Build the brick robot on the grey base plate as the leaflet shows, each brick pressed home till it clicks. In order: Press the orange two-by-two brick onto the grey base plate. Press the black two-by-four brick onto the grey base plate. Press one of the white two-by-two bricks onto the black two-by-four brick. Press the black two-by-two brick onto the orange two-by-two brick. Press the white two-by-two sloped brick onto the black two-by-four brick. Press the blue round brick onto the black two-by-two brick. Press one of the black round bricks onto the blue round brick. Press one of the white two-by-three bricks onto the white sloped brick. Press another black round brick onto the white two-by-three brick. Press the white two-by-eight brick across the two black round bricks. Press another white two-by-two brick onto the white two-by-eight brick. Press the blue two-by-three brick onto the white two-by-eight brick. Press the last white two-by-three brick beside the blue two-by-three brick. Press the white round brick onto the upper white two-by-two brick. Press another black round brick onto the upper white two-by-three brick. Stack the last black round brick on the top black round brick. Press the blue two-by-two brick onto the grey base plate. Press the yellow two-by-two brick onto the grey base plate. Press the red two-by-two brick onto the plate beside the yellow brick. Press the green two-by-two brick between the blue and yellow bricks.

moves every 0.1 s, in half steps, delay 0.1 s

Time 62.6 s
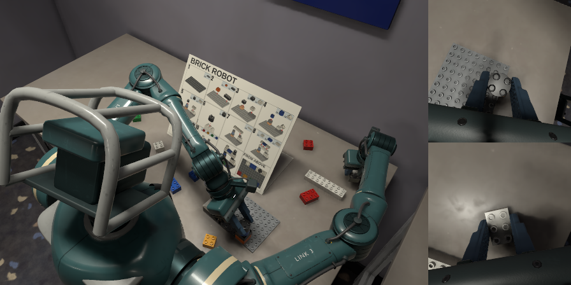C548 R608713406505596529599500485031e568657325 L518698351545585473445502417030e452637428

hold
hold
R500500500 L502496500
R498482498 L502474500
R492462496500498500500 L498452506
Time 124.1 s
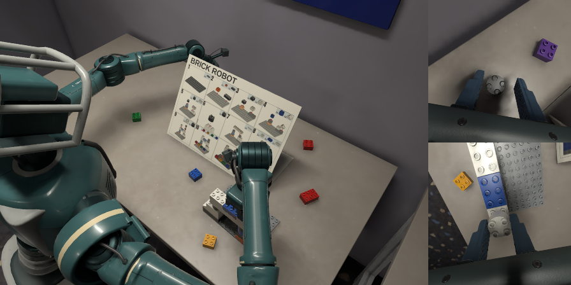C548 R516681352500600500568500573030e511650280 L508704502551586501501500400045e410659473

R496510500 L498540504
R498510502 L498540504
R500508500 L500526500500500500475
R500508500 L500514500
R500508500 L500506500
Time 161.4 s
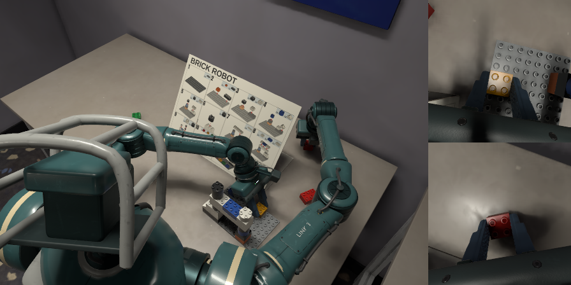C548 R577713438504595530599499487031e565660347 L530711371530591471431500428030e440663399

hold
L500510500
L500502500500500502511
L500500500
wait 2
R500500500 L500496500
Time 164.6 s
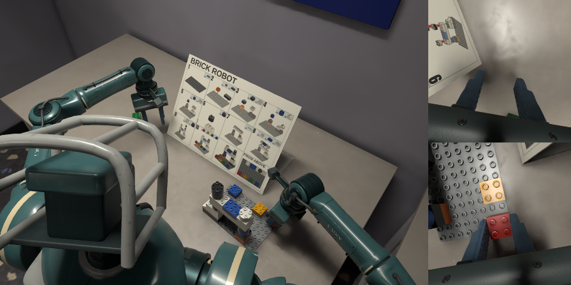C548 R537709364478596520569500573031e584659286 L442700454503600492405500470044e384653409

L422508574510512504500
L427512569510512502500
L437516559508510500500
L454520544506508500500
L473520529504504502500
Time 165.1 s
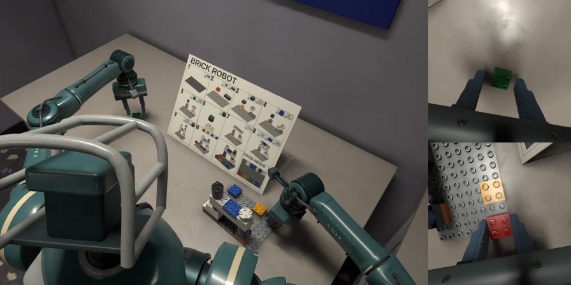C548 R537708364478596520569500573031e584659286 L422703472501600499402501480044e383655409

L487514515
hold
hold
hold
R498502502502498498500 L506504498500504500500
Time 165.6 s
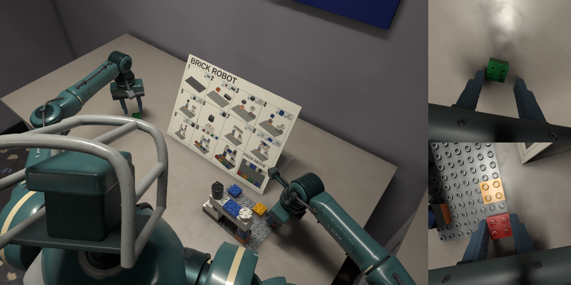C548 R537708364478596520569500573031e584659286 L420705475500600500402500481044e384656409

R496504502504498496500 L510510496500506500500
R496506500 L508522496
R500506500 L502530498
R502506500 L500528500
R500506500 L500520500500500500476
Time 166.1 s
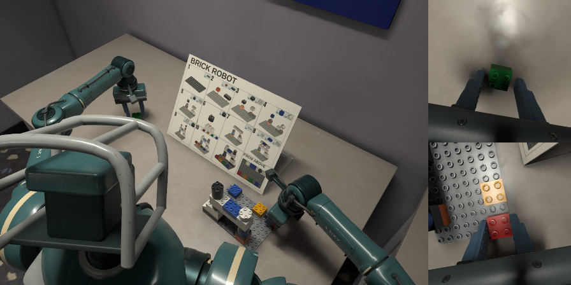C548 R537710364480595522568498573031e585659286 L421710474500600500401500484044e384658409

L500510500
R498502502 L500506500e496494500
R500502500
hold
R502502500
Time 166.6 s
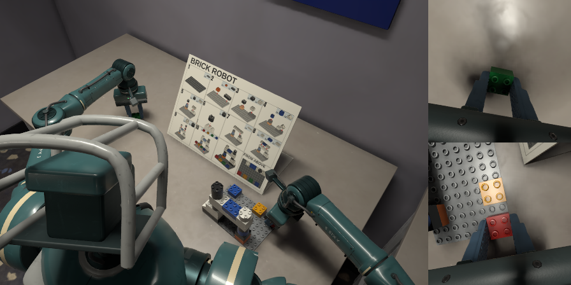C548 R537710364480595522568498573031e584659286 L421712474500600500401500484030e384658409

hold
R502504500
R500506500
R500514500
R500520500
R500520500
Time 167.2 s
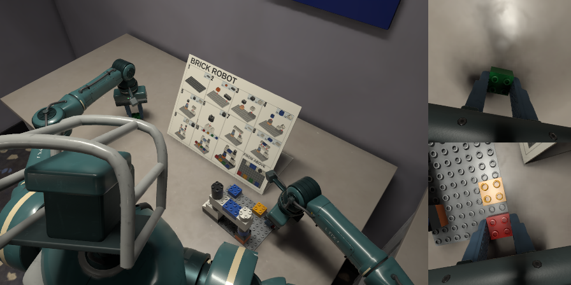C548 R537711364480595522568497573031e584659286 L421712474500600500401500484030e384658409

hold
hold
R500508500
R500502500498500498511
R500500500
hold
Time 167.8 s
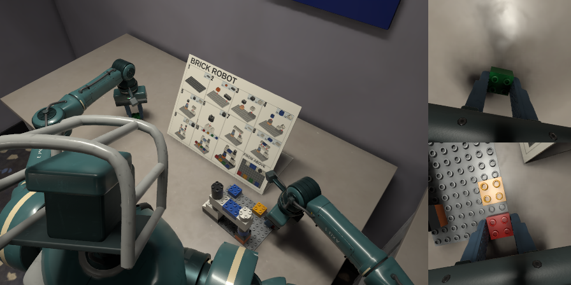C548 R537711364480596522568498573038e584659286 L421712474500600500401500484030e384658409

hold
R500496500 L500500500
R500478500 L502482498
R504460502 L508462492
R522448505 L531454471502496498500
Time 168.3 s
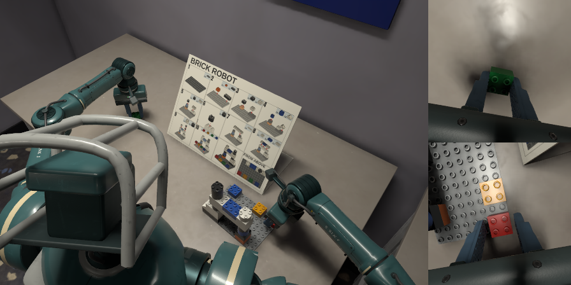C548 R537708364480596522568497573042e585659286 L422710474500600500401500484030e384658409

R544444508500500502504 L556458449500490500500
R567458513 L571470433498486500500
R585478518498500502500 L577480428498486500500
R593490520 L578488426498486500500e508488500
R593494518e498496502 L580492426498486500500
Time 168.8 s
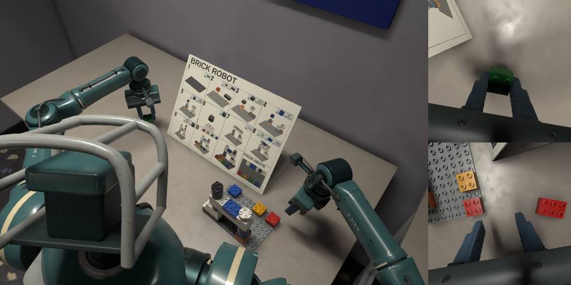C548 R553698368479596521568499573046e584657284 L438701458500600501404500474030e382654409

R587496516498500500500e498492508 L582494424498486500500
R575498516 L580494426498484498500
R559500513 L578496426498484498500
R542500508 L578494426498486500500
R522500505 L578494426500486500500
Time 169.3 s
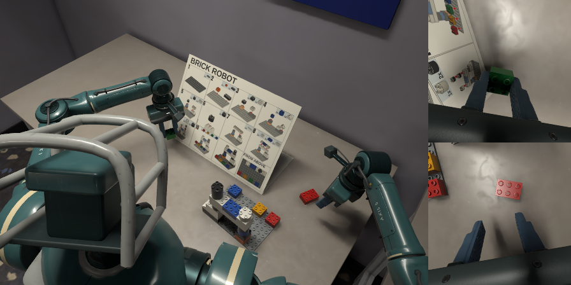C548 R575697372479596520568500573046e585657286 L462699435500600500409500459030e392652410

L578496426500486500500
L577496428498486500500
L580494426498486500500e566490497
L578494426498486500500e568486493
L578494424500484500500
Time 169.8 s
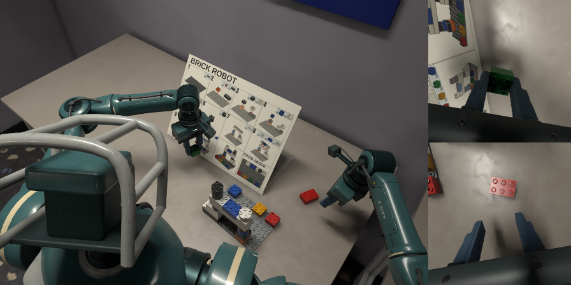C548 R576697372479596520568500573046e585657287 L481698417500600500414500448030e405651410

L580496426500484500500
L577494428498486498500
L578496426498486498500
L578500426500486500500e582492468
L577508428500486500500e578494464
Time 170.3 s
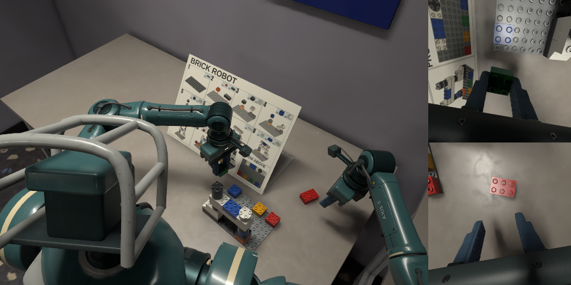C548 R575697372479596520568500573046e585657287 L503697397500600500423500436030e426649406

L575516429500486500500e576502460
L563532439500488500500
L548544452500492500500
L527544473
L510536490500498498500
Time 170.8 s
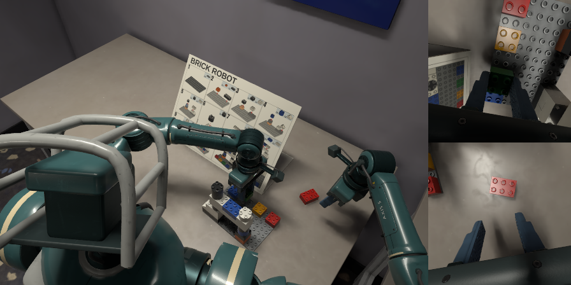C548 R576697372479596520568500573046e585657287 L520706380499600500430500429030e447653395

R500500500 L502522498
hold
hold
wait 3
L500502500
L498504502502498500500
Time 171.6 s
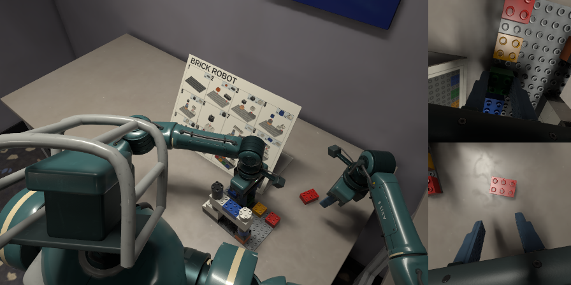C548 R576697372479596520568500573046e585657287 L521709380500600500430500428030e447654395

L498506502
L500508500502500500500
L500506500
hold
L498502500
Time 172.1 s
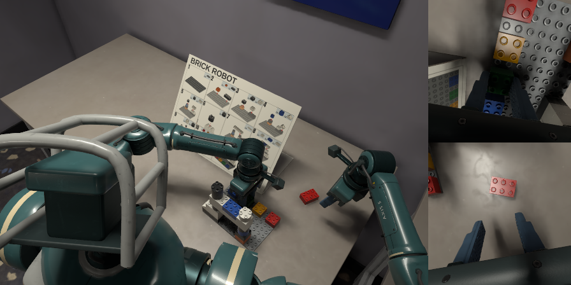C548 R576697372479596520568500573046e585657287 L520710380500600502431501428030e447655395

L500502498
hold
L502502500
hold
L500504500
L500514500
